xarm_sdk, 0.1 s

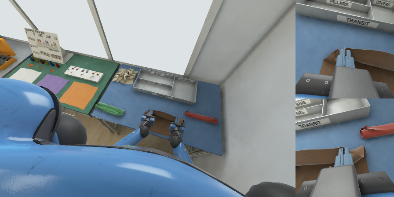R 445 -108 74, 85 0 -52, 0 -100 0, 3. L 447 100 75, 85 0 -53, 0 -100 0, 3. Base. Camera 95 20 896, 49 15 -86, 29 -96 0
right.set_servo_cartesian([444.7, -108.3, 73.8, -179.6, -58.4, -0.4])
right.set_gripper_position(24)
left.set_servo_cartesian([446.6, 99.8, 74.8, 179.8, -58.2, 0.4])
left.set_gripper_position(24)
base.move(0.0, 0.0, 0.0)

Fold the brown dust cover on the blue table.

right.set_servo_cartesian([432.3, -108.9, 69.4, -180.0, -59.5, -0.1])
right.set_gripper_position(5)
left.set_servo_cartesian([433.9, 100.2, 70.4, 179.4, -59.3, 0.7])
left.set_gripper_position(0)
base.move(0.2, 0.0, 0.0)
